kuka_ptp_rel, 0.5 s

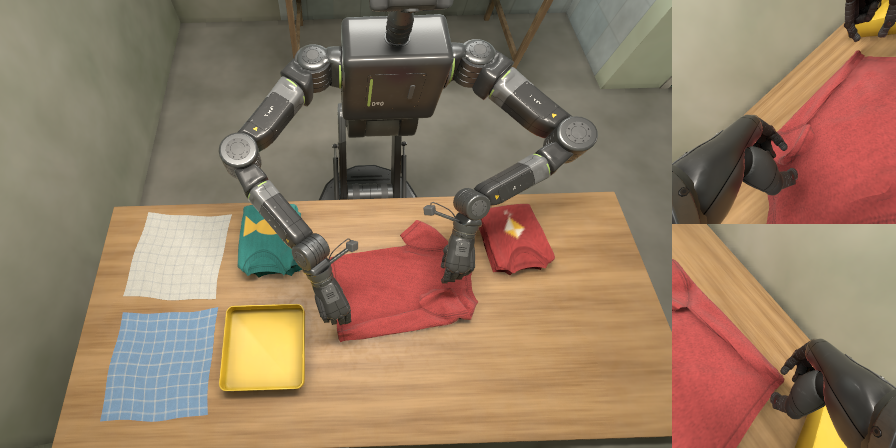R joints 88 39 -96 78 70 -36 27, 651 -170 78, 12 8 -99, 91 38 14, 18, tips 15 24 124, 15 70 125, 6 43 75, -10 40 66, -21 39 59. L joints 88 43 -99 107 39 -57 73, 549 127 78, 13 -5 -99, -97 17 -14, 18, tips 15 -24 124, 15 -70 126, 7 -43 74, -10 -40 66, -21 -39 59. Torso joints 267. Base. Camera 848 -184 1074, -42 1 -91, 4 100 -1

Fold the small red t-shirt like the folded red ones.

R: PTP_REL {A1 -0.75, A2 8.21, A3 -1.00, A4 14.30, A5 -8.88, A6 6.45, A7 -6.01}
R: GRIP(18.2)
R: SET_index({index_x 0.1, index_y -1.1, index_z 0.0})
L: PTP_REL {A1 0.56, A2 4.46, A3 -3.38, A4 11.48, A5 -10.74, A6 2.47, A7 -7.31}
L: GRIP(18.3)
